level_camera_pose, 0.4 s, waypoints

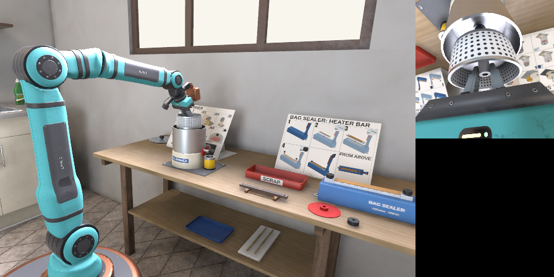R -88 230 1350, 34 86 39, -75 0 66, 23. Base. Camera 470, 1 24 97, 100 -2 0
R478558588534586539425500566023 B500500500

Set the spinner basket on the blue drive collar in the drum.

R478565588534586539425499566000
